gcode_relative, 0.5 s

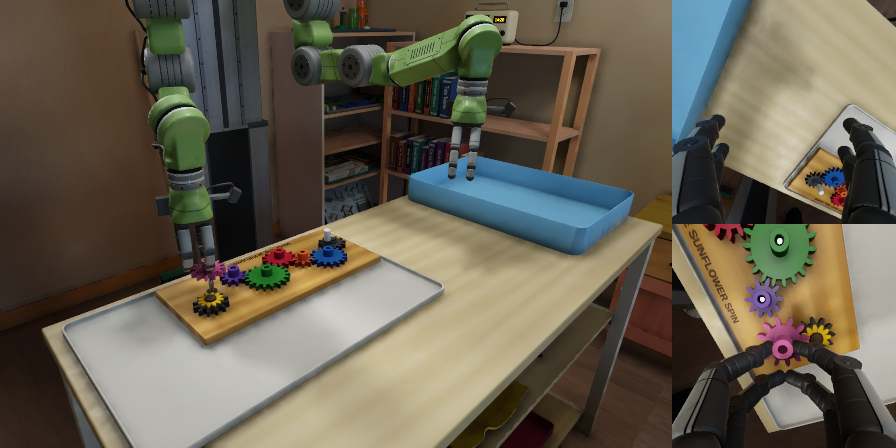R 400 -320 874, 0 -1 -100, 96 -26 1, 16, tips 18 -17 146, 18 15 146, -18 7 143, -18 -6 143. L 565 239 996, 0 0 -100, 55 -84 0, 126, tips 18 74 147, 18 -74 147, -18 -74 147, -18 74 147. Camera 1119 -601 1279, -69 59 -41, 65 76 1

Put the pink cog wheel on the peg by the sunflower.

T1 G91 G1 X-3.5 Y4.5 Z-5.8 A0.1 B-0.1 C-0.3 S1.4
T2 G91 G1 X0.3 Y0.0 Z-0.2
